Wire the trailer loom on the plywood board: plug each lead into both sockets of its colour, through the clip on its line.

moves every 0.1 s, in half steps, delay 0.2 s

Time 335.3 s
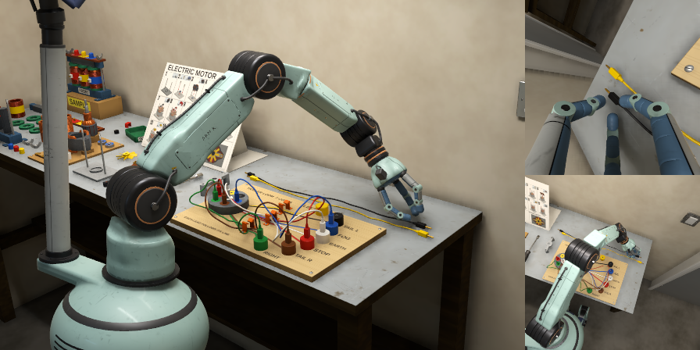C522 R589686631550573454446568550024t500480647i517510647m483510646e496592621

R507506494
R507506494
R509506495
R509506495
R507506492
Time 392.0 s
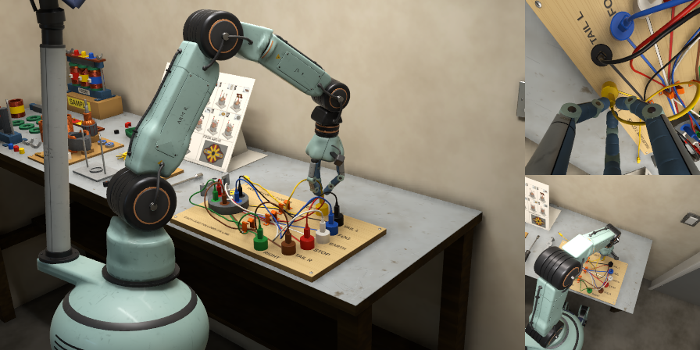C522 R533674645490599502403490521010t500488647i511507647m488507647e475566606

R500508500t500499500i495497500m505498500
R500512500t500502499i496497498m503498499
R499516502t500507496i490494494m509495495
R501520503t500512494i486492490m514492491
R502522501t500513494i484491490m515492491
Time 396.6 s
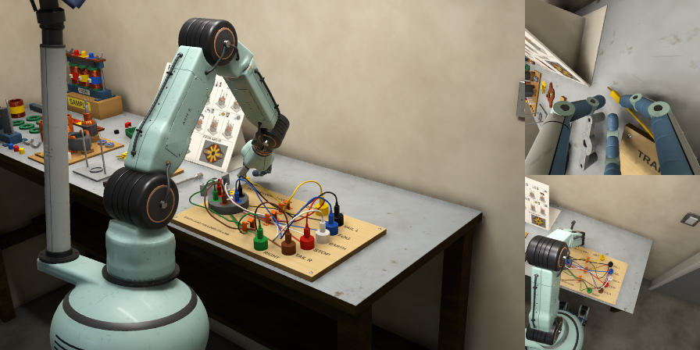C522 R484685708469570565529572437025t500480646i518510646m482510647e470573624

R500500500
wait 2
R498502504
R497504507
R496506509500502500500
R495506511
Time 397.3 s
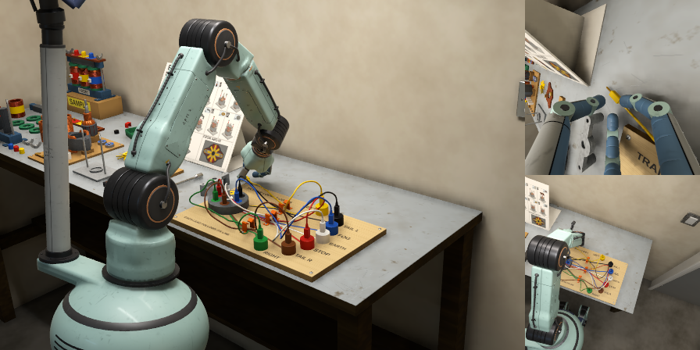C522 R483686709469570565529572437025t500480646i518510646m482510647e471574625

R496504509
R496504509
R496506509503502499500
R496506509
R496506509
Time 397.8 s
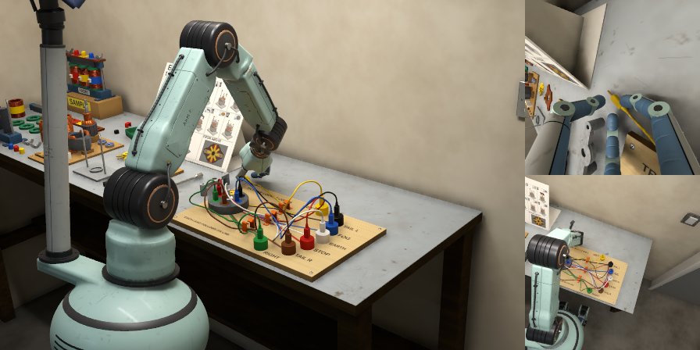C522 R482688711470570565529572437025t500480646i518510646m482511647e470575626

R497506507
R498506506
R499506502
R500508500
R500508500
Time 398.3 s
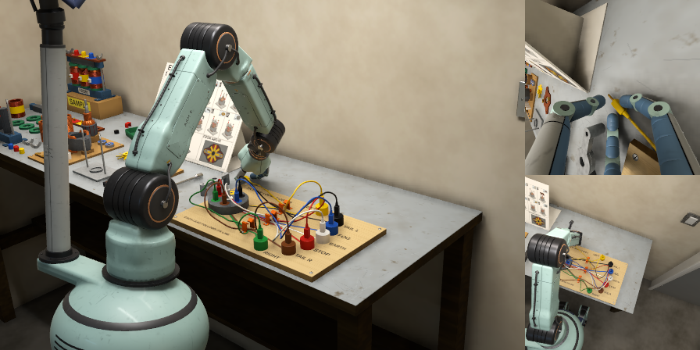C522 R482689713471569566529572437025t500480646i518510646m482511647e471577628

R500506500
R500508500
R500500500m500501500
Rm500502501
hold
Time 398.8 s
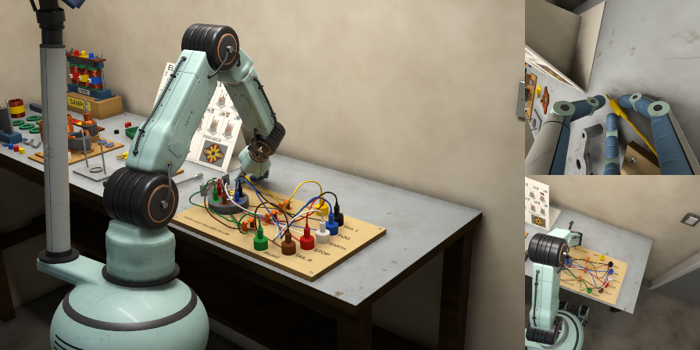C522 R482691713471569566529572437024t500480646i518509646m483508646e471578629

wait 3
R499502502t500505500i496498500m504498500
R499504502
R500506500t500505500m504498500
R500506500t500505500i496498500m504498500
R500506500t500505500m504499500
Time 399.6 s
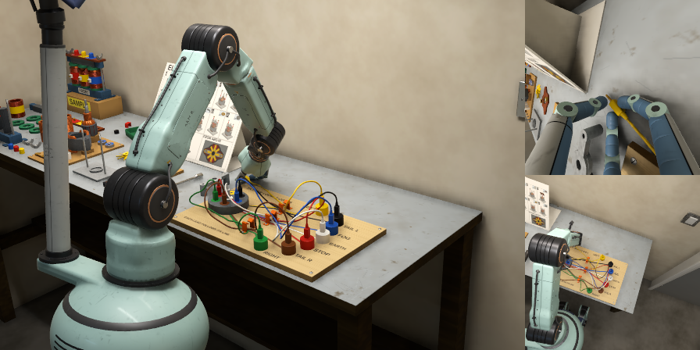C522 R482691713471569566529572437017t500484647i515508646m486507646e471578629

Rt500505500i496499500m504499500
Rt500505500i501502500m500502500
R499504502t500505500
Rt500501500i498501500m502501500
Rt500503497i492498497m508498497
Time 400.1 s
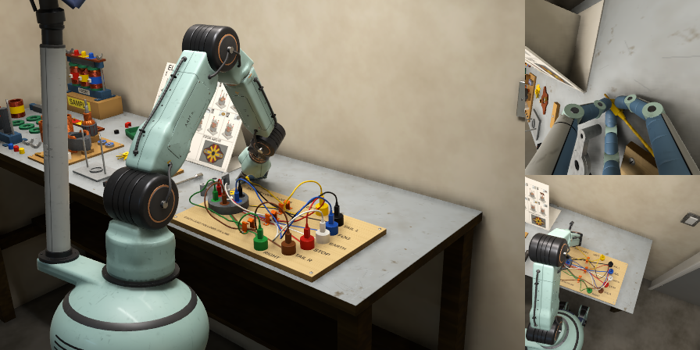C522 R482691713471569566529572437009t500490647i513505646m488505646e471578629

Rt500507495i487495494m513495494
Rt500510494i485494492m516493492
Rm515494492
Rt500508496
hold
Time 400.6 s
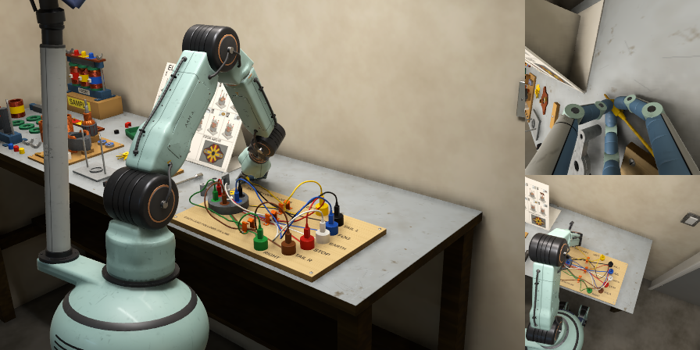C522 R482692713471569566529572437005t500492645i512504646m489504646e471578629

hold
R500488500497500501500
R499472497
R495460491491498505500
R494458483484498508500
R492460473475498509500t500505497i485495492m515495491
R486464466465496507500
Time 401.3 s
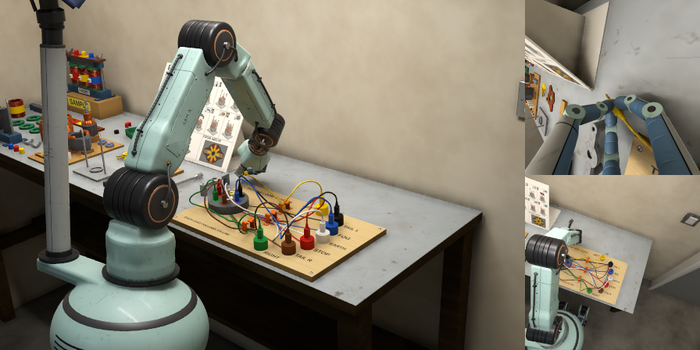C522 R481685712468571562527570434005t500494645i512504646m489504646e470575627

R483466463456496502500
R483466461451500493500
R480466459448504483500
R478468459450506475500
R479468457451508467500
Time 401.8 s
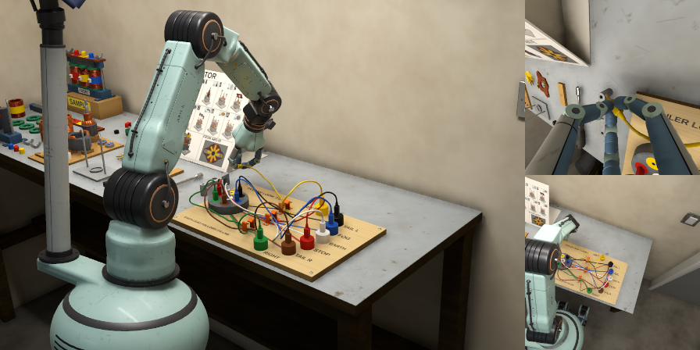C522 R477676701468589532527541413005t500494645i512504646m489504646e463568621

R480468453450510464500t500505498i484496492m516496492
R484470444443510466500
R490474435432510470500
R493484437425512476500
R497496445424512480500
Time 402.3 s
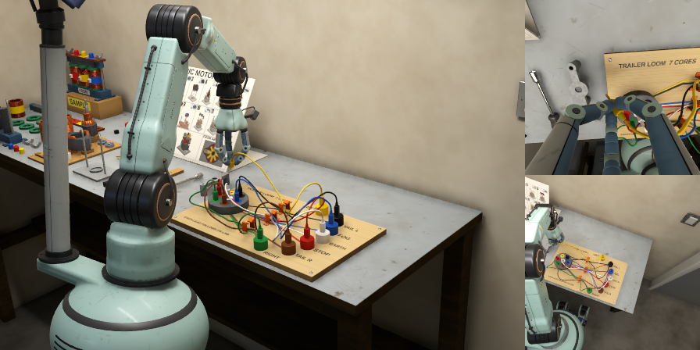C522 R473668685498599485524486404005t500494645i512505646m489504646e453565620

R498514462439508486500
R496530479459506490500
R496538490478504495500t500504498i484496492
R499536497492500499500
R500528500
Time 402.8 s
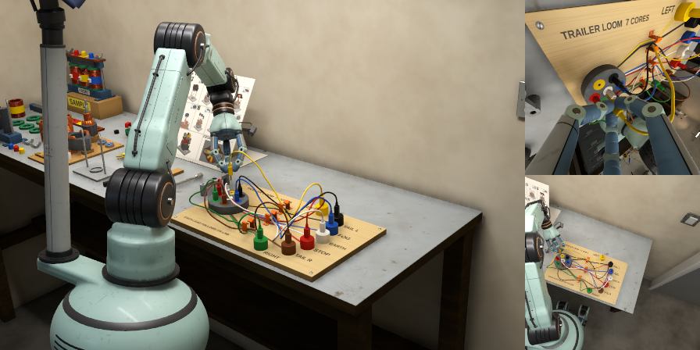C522 R473671673508577437510436424005t500494645i512505646m489504646e453579639

R498518499
hold
R500502500m517496491
hold
hold
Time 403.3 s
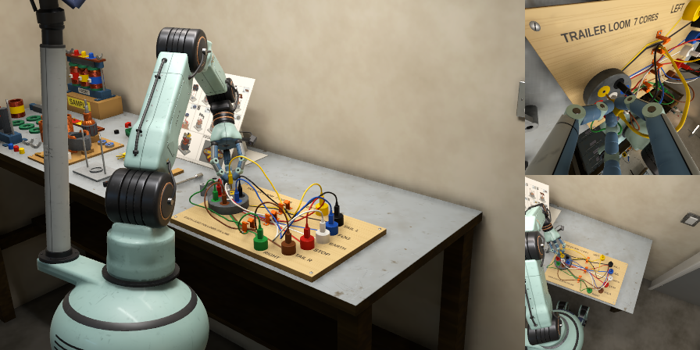C522 R473675673509576436510435424005t500494645i512505646m489504646e453581641

Rt500503498
R499504497503500503500
R500508496503500508500i483497492
R502508496
R503510499t500503499
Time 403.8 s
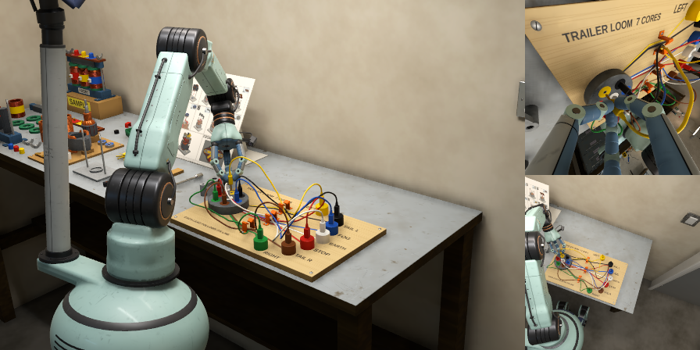C522 R472676673507577437511437424005t500494645i512505646m489505646e453581640

R500512500i483496491
R500512500
R500510500
R501510498
R500512500502500501500
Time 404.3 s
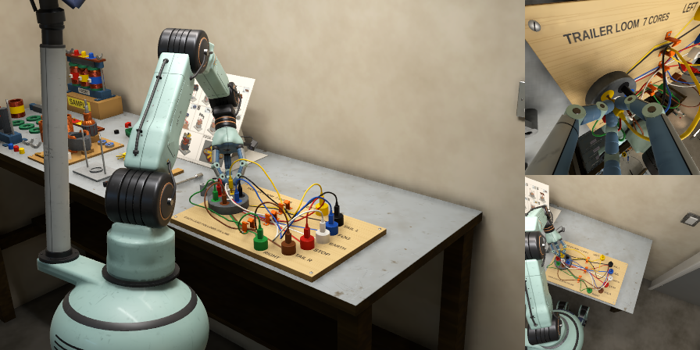C522 R473678673506578437512437423005t500494645i512506646m489505646e454581641

R500516500t500502499
R500512500
hold
hold
R500500500t500501500i488497494m512496494
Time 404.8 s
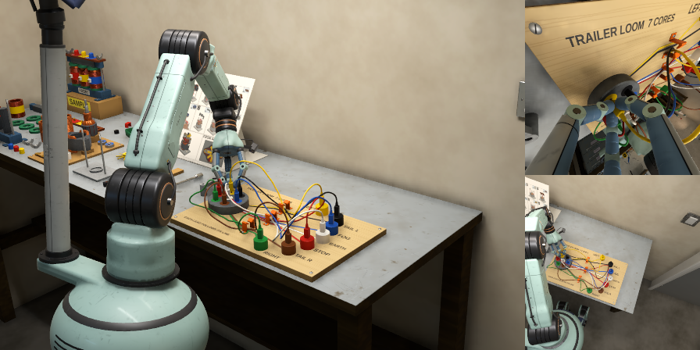C522 R473680673506578438512437423005t500495645i512506646m489505646e454582642

R500494500504500500500t500501500i496499499m504499499
R499488497514500502500t500499500i501501500m499501500
R500482494523500503500t500497500i503502500m497502500
R502476490533502503500t500493499i504503499m496503499
R502476490542502502500t500490501i506505500m495505500
R501478487546500504500t500491501i504503500m494505500
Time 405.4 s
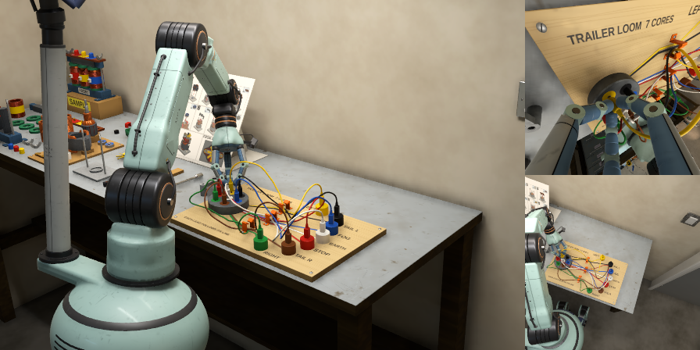C522 R473678672505585448513448416009t500492645i514507646m487506647e454577636

R501482487543500505500t500494502i500501501
R502488490540500503500t500497501m497504500
R501494492532500502500t500498501m498503501
R500496494517500500500m499503501
Rt500499500
